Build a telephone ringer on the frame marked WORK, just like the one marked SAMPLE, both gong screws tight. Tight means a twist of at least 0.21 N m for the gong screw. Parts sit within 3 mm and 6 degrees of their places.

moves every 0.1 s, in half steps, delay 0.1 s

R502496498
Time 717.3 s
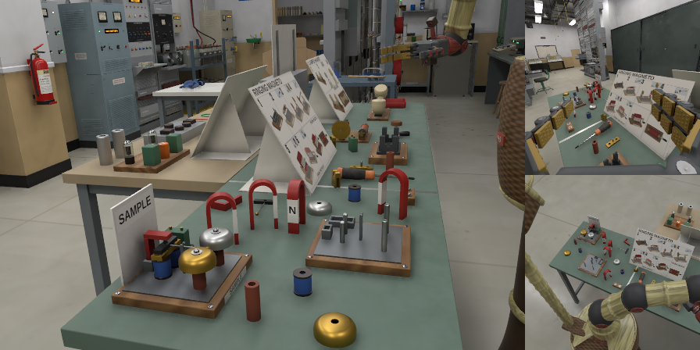C518 R598524595420507440440503580132e662421598

B501503500
B502510500
B505521501
B507532501
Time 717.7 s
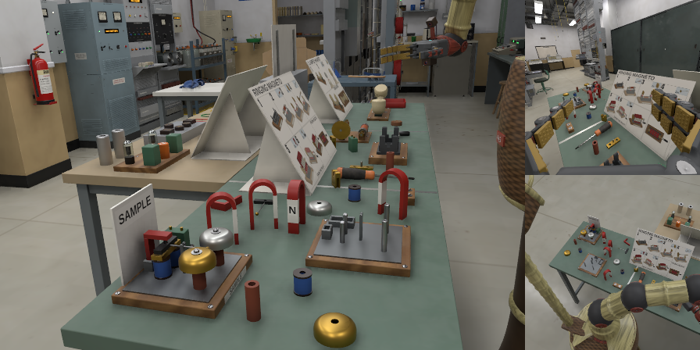C518 R597524593420507440440504580132e661421596

B510542501
B512551501
B514559502
B515565502
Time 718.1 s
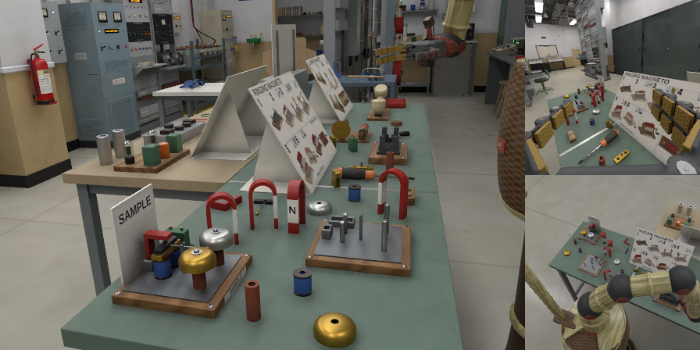C518 R590524579421507440440503580132e653421581

B516569502
B516571502
B516572502
B516570502
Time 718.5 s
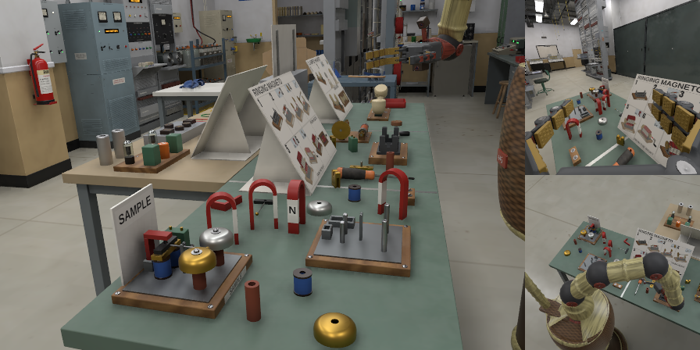C518 R578524553421507439439503579132e641421557

B515567502
B514562502
B513555501
B511547501
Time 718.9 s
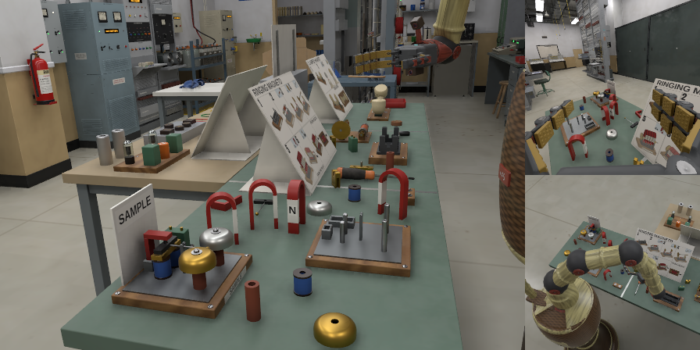C518 R565524525421507439439503579132e630422532

B508537501
B506527501
B504515500
hold
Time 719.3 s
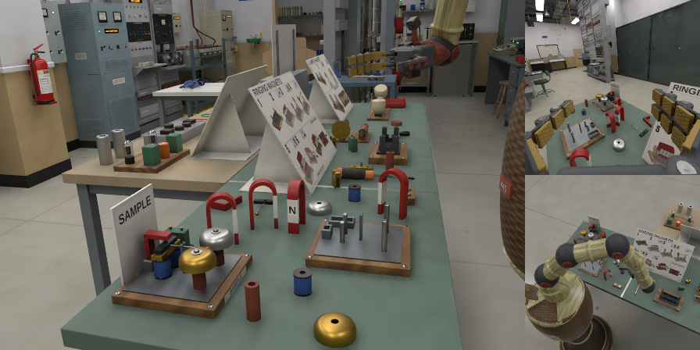C518 R558524512421507439439503579132e623422517

hold
hold
hold
hold
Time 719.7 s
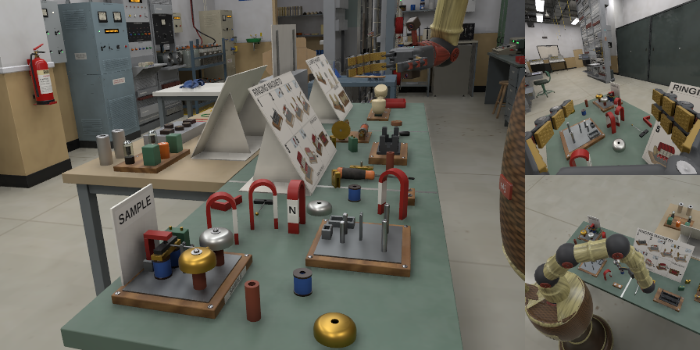C518 R559524513421507439439503579132e622422516

hold
hold
hold
hold
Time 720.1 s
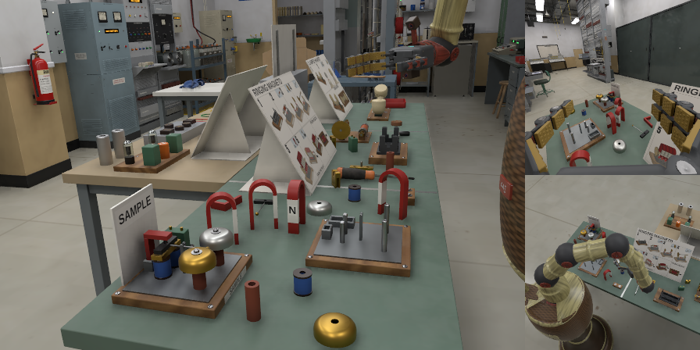C518 R558524512421507439439503579132e622421516

hold
hold
R501504496e498512502
R501518496e498526502
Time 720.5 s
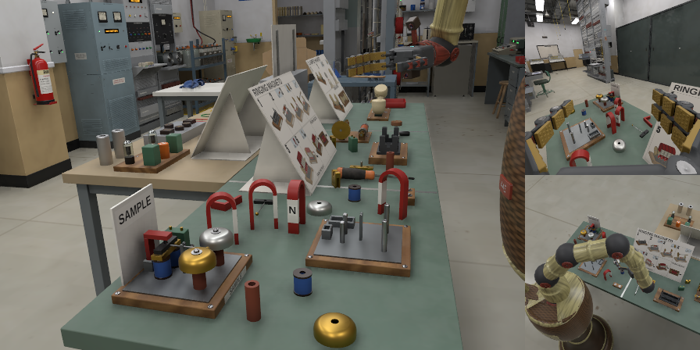C518 R558524512421507439439503579132e622421516

R502536498e499544504
R502548498e497554507
R502552498e497558507
R502548498e499554504
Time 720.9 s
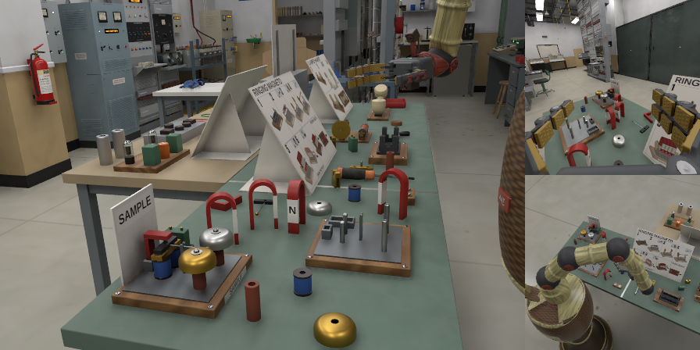C518 R558531512421507439439503579132e622428516

R504544497e498552502
R503540495e498548502
R501538496e498546502
R502536498e498544502
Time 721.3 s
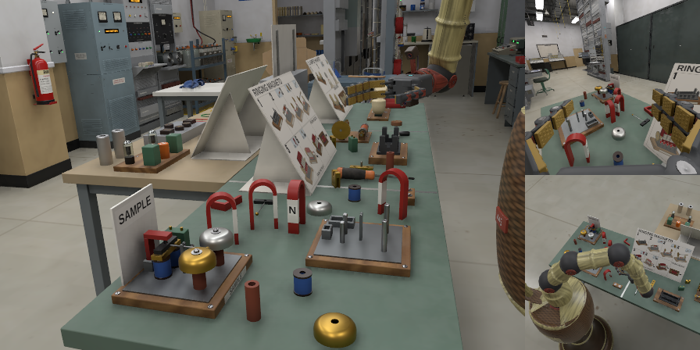C518 R558541512421507439439503579132e622438517

R502536498e498544502
R502528498e500536498
Re499522496
R502500498
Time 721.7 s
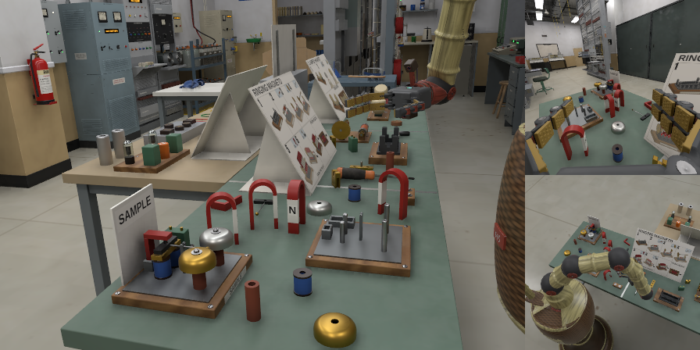C518 R558549512421507439439503579132e622446516

hold
hold
hold
hold
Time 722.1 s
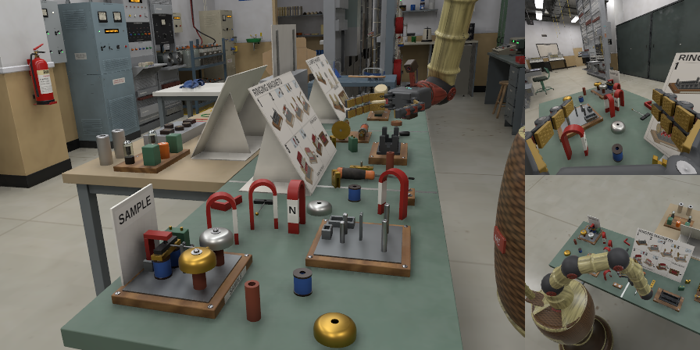C518 R558549512421507439439503579132e622446516

R501502496505500495460
R499508494510500490460
R494518491516500480460
R492526489521500473500
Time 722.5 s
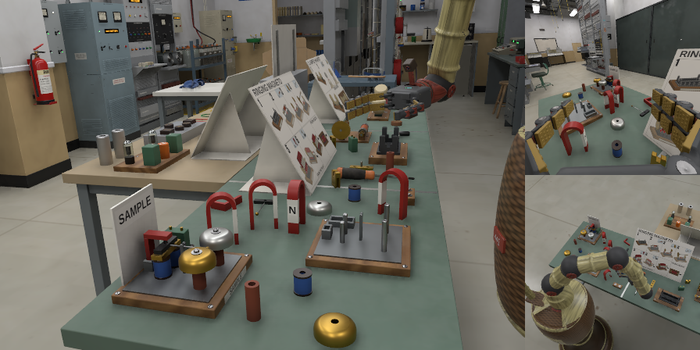C518 R558550511422513439439503579130e622445515

R489534488528500466460
R489540486533500461460
R487542486536500456460
R487542486536500456460
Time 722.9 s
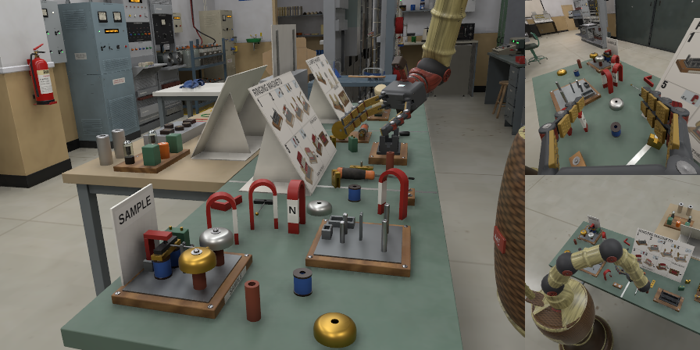C518 R555558509428542444439503580098e619435507

R489542488538498456460
R491544487536498456468
R489542488536498456500
R489542488536500456500
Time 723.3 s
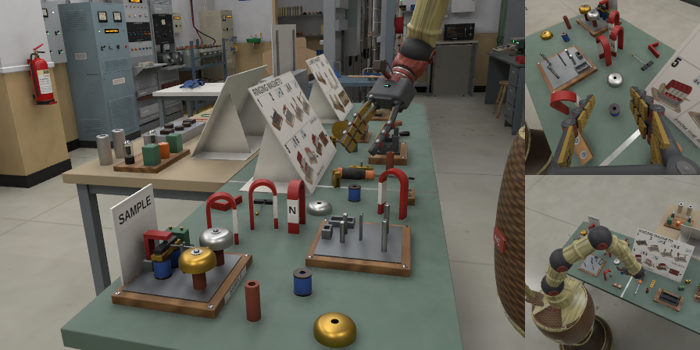C518 R553568507447573458440502580061e611424495

R489540488536500456500
R491538487534500456500
R492532489531498461500
R492528491526498468500
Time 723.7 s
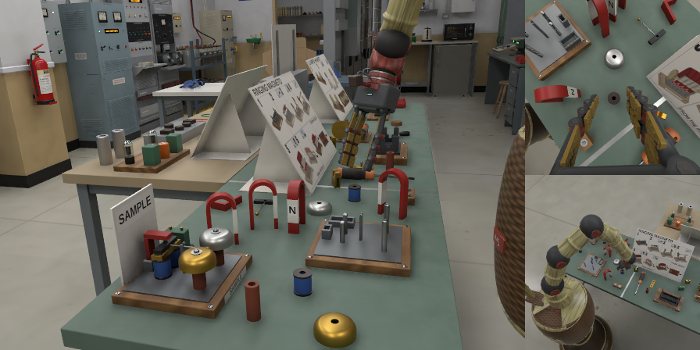C518 R551576505472593477440501580052e601419484

R495518493520500478500
R499512494513500485500
R501504496
hold
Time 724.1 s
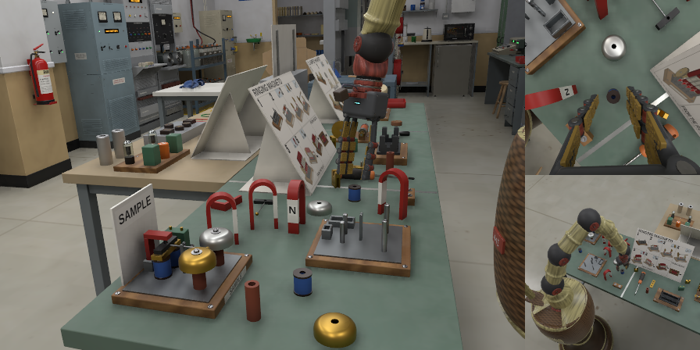C518 R549580505486598489439500580052e592418478

hold
hold
hold
R501496496
R503494493
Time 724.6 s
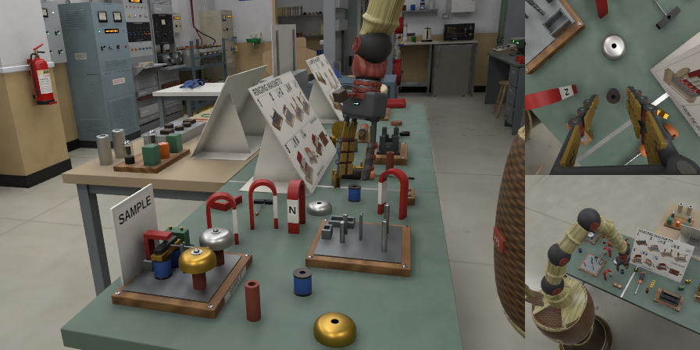C518 R549580504486598489439500579052e591418478

hold
hold
hold
R502510502502500500500
R503524504
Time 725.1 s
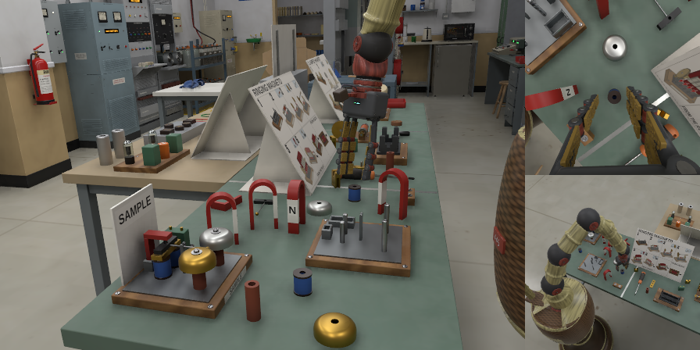C518 R550580504486598489439500579052e592418478

R503534504
R500534502
R502528500
R504520497
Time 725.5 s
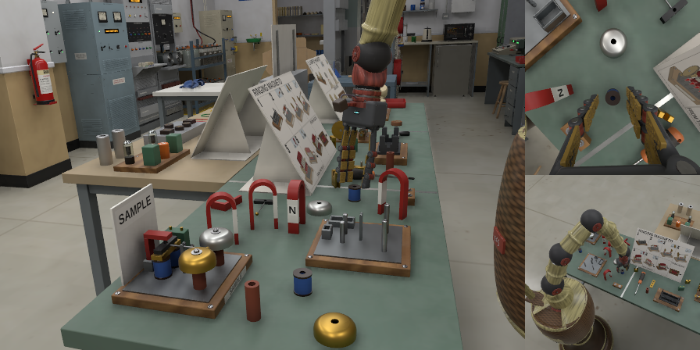C518 R550585505487599490439500579052e589422481

R504508497
hold
hold
hold
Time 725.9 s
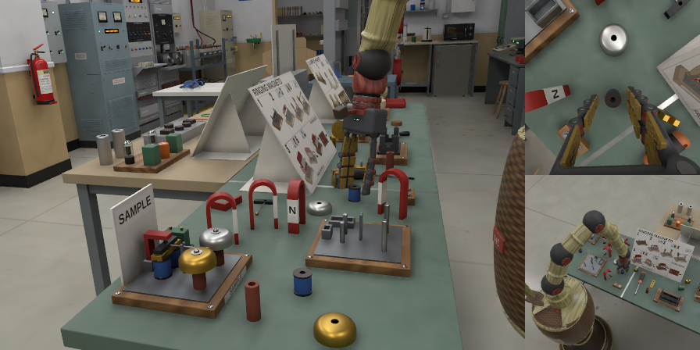C518 R550589505487599490439500579052e588424482

hold
hold
R500496500
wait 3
R502498498500500500460
R502498498500500500460
R502496498500500500460
R502496498
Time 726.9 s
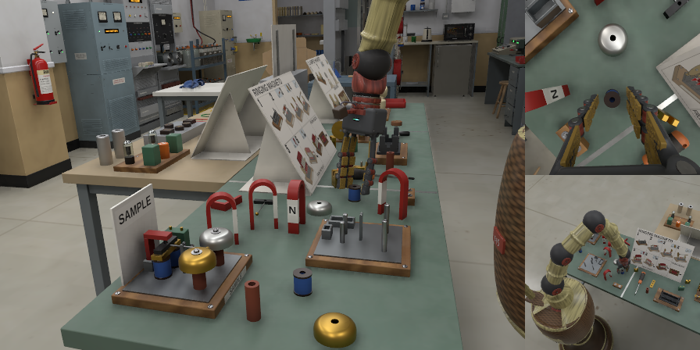C518 R550589505487599490439500579052e588425482

hold
hold
R502496498500500500460
R502496498500500500462
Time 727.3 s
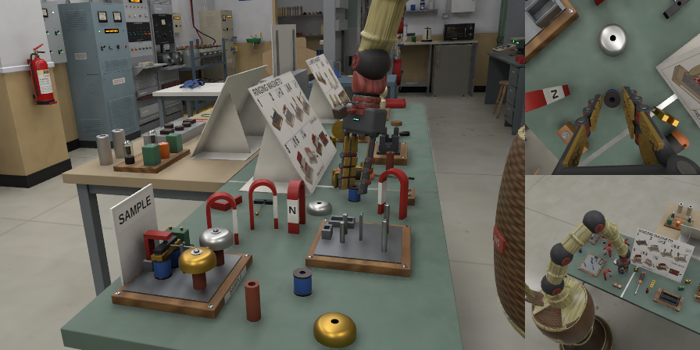C518 R550589505487599490439500579033e588424482

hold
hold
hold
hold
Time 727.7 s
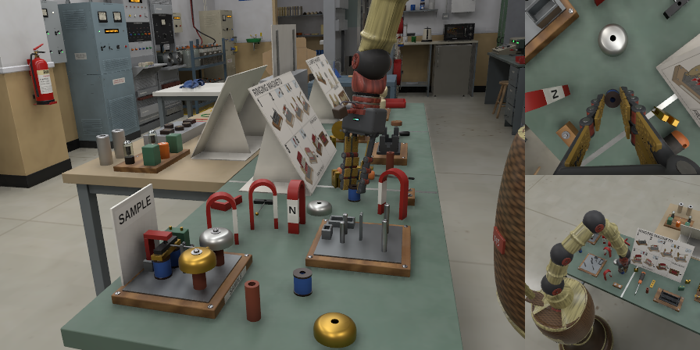C518 R550589505487599489439500579028e588424482

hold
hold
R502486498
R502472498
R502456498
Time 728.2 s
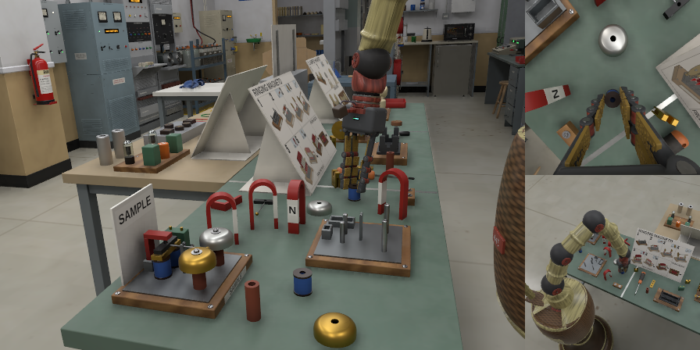C518 R550588505487599490439500579028e588424482

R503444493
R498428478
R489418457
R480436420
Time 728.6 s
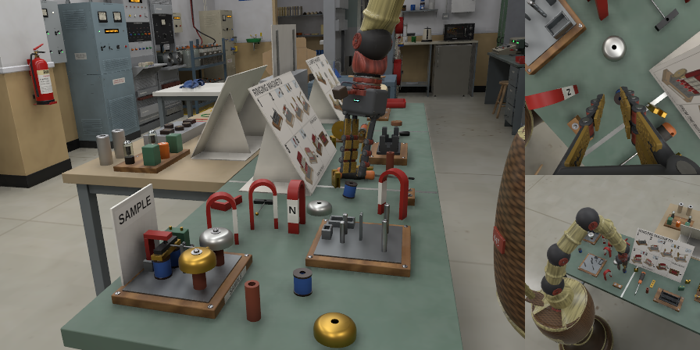C518 R549576503486599490439500579029e592417476

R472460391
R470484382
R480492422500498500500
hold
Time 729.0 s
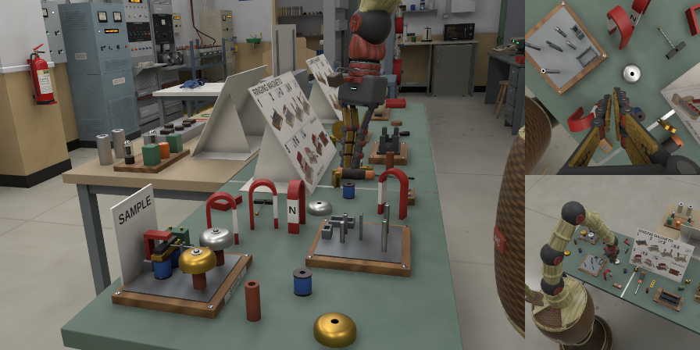C518 R544569483487599490439500579000e593408462

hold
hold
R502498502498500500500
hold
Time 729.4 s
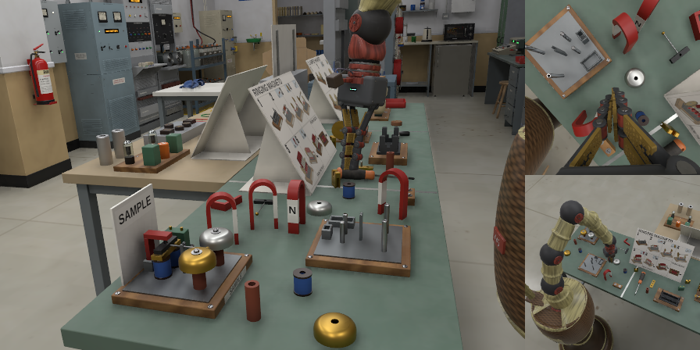C518 R543569482487599490439500579000e592408460

hold
R504502509500504500540
R507506523500510500540
R509514543500516500540
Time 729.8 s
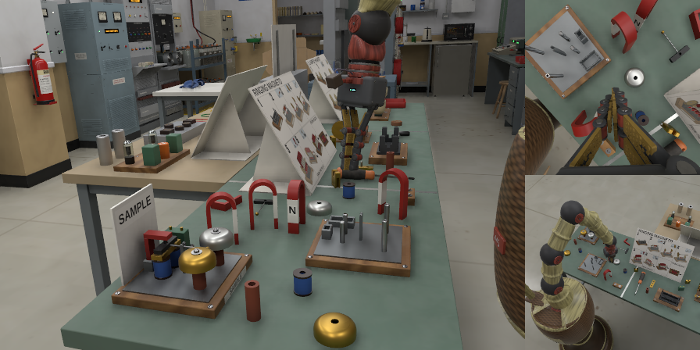C518 R544570483487599490440500580000e592408461

R510520559500522500540
R511528575500528500540
R512532583500532502540
R514530579502530502538
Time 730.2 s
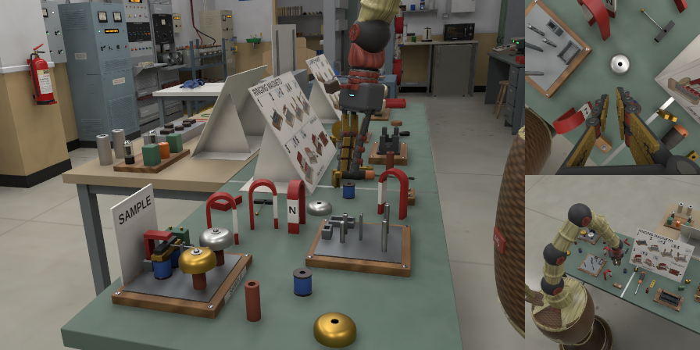C518 R545575496485599491454501589019e591412468

R513524567502524500500
R509516545502518500500
R506510529502512500500
R505504513
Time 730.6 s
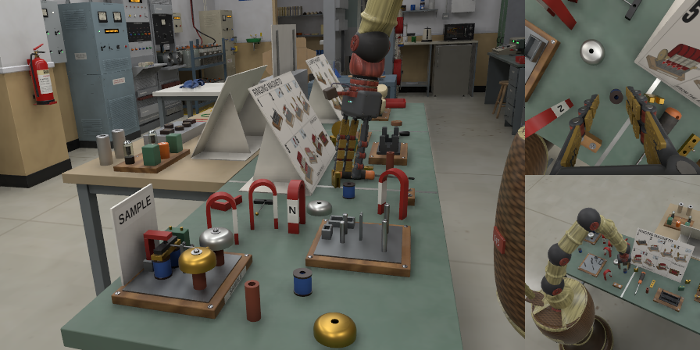C518 R547580508484599494467501594050e591418478

hold
R502496498500502502500
hold
R502496498500500500500
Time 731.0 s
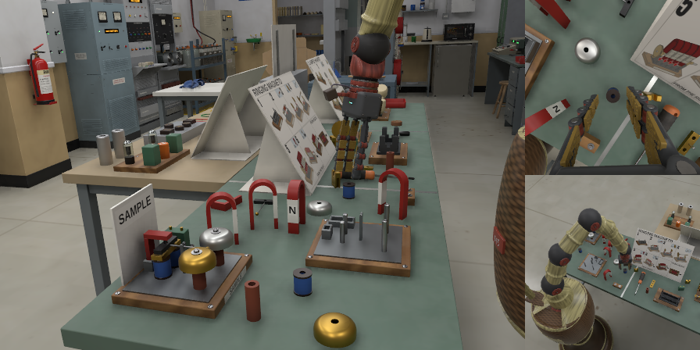C518 R547581510484599495470500595052e591419479

hold
hold
hold
R502510498
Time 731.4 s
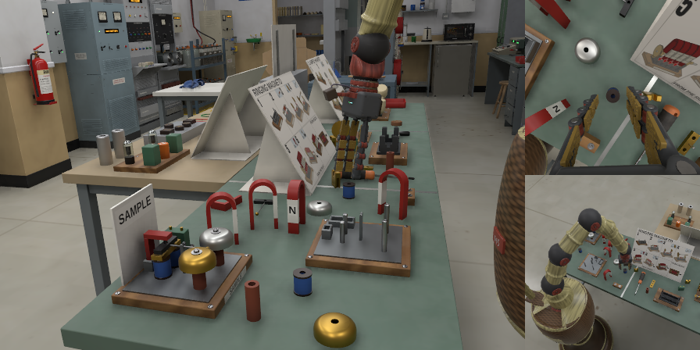C518 R547581510484599494470501595052e591419479

R502522498
R502534498
R500532500
R502526498
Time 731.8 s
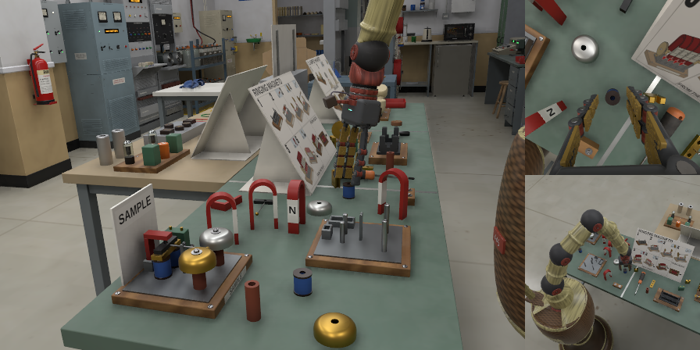C518 R547586510484599494470501595052e589422481

R502518498
hold
hold
hold
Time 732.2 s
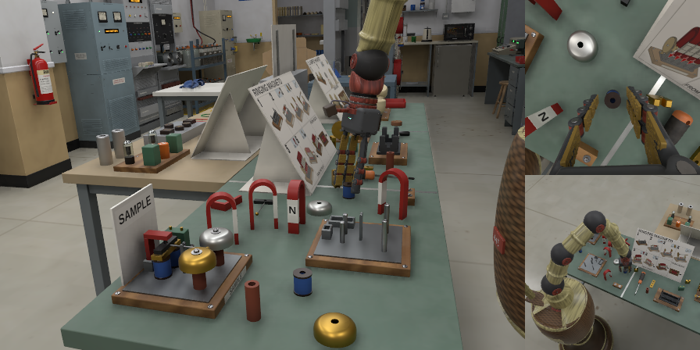C518 R547589510484599494470501595052e588425483

hold
R502498498502500502460
R502498498502500502460
R502496498500500500460
hold
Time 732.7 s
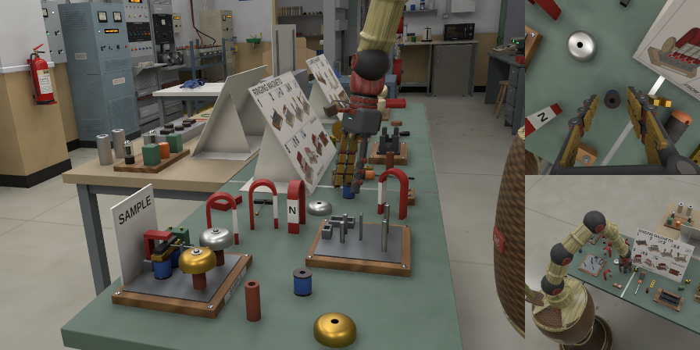C518 R547590510483599495470500595052e588425483

hold
R502498498500500500460
R502498498500500500460
R502496498500500500463
